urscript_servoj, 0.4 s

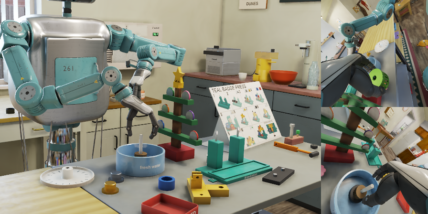R joints 49 10 -48 91 29 -77 18, 533 -1 129, 0 0 -100, 83 56 0, 63, tips 15 7 125, 21 84 125, 4 85 125. L joints 66 62 -71 141 63 -61 20, 340 136 193, 0 0 -100, -53 85 0, 50, tips 15 -14 124, 21 -78 125, 4 -78 125. Torso joints 344. Base. Camera 1558 -922 488, -70 69 -19, 70 72 3
servoj([0.8633, 0.1753, -0.8388, 1.5817, 0.5065, -1.3392, 0.3069]) # right
rq_move(88) # right
set_thumb([0.015, 0.007, 0.125]) # right
set_index([0.021, 0.084, 0.125]) # right
set_middle([0.004, 0.085, 0.125]) # right
servoj([1.1446, 1.0840, -1.2360, 2.4617, 1.1022, -1.0614, 0.3564]) # left
rq_move(123) # left
set_thumb([0.015, -0.014, 0.124]) # left
set_index([0.021, -0.078, 0.125]) # left
set_middle([0.004, -0.078, 0.125]) # left
set_torso([0.344])
set_base([0.000, 0.000, 0.0000])

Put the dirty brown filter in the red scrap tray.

servoj([0.7830, 0.1692, -0.8704, 1.4676, 0.4557, -1.1749, 0.2750]) # right
rq_move(121) # right
set_thumb([0.015, 0.011, 0.125]) # right
set_index([0.021, 0.077, 0.125]) # right
set_middle([0.004, 0.077, 0.125]) # right
rq_move(163) # left
set_thumb([0.016, -0.030, 0.122]) # left
set_index([0.021, -0.068, 0.124]) # left
set_middle([0.004, -0.073, 0.124]) # left
